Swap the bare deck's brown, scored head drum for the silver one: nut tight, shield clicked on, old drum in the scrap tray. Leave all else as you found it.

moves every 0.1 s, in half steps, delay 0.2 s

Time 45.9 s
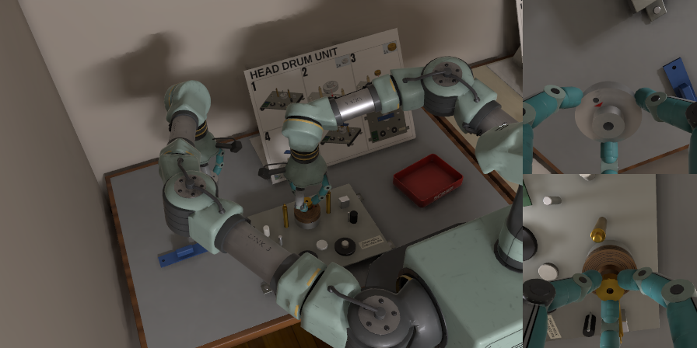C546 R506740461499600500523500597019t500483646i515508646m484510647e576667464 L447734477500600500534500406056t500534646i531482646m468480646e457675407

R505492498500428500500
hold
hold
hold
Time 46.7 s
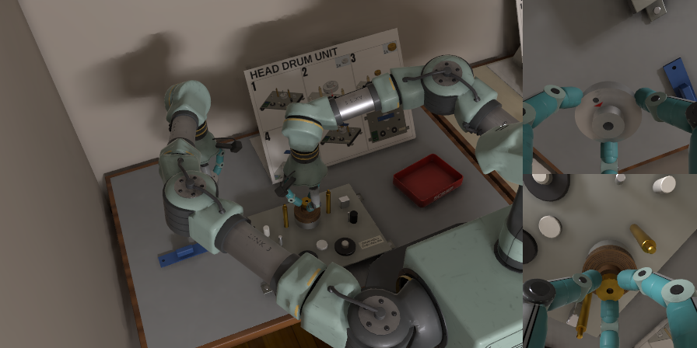C546 R506740461500600500461500592019t500483646i515508646m484509647e576666464 L447734477500600500534500406056t500534646i531481646m468480646e457675407

R505490498500510500500t500503499i496498498m504497498
R505486498500548500500t500499500i501500500m499500500
R505482498500596500500t500498500i502501500m498501500
R504484497500636500500t500497500i502502500m497501500
R503490499500656500500t500496500i502502500m497502500
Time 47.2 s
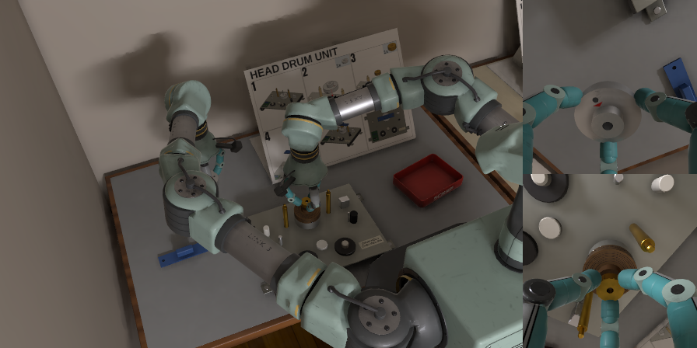C546 R506740461500600500465500594022t500482647i516509647m483510647e576665464 L447734477500600500534500406056t500534646i531481647m468480646e457675407

R503494499500664500500t500496500i503502500e496516503
R503498499500668500500
R504498497500668500500i502501500
R504498497500670500500t500499500i501501500
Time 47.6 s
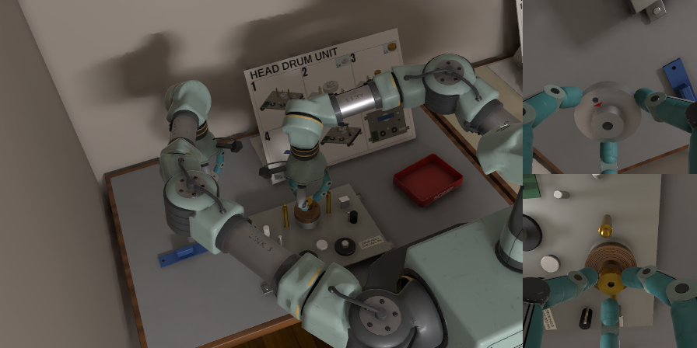C546 R506738461500600500536500593029t500478647i519511647m480512647e576665463 L447734477500600500534500406056t500534646i531481647m468480646e457676407

R504498497502668501500
R503498499502670501500
R503498499502668501500
R503498499500670500500
